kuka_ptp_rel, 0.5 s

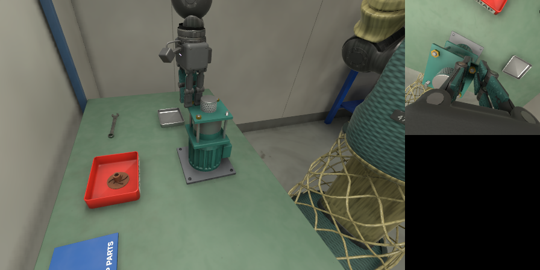R joints 151 -9 -16 112 23 -45 152, 676 -302 982, 0 1 -100, 2 -100 -1, 19. Torso joints 549. Camera 869 151 1234, -37 -70 -61, -90 43 5

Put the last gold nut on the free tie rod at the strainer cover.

PTP_REL {A1 4.03, A2 4.34, A3 2.03, A4 -0.54, A5 -8.45, A6 -2.18, A7 -15.24}
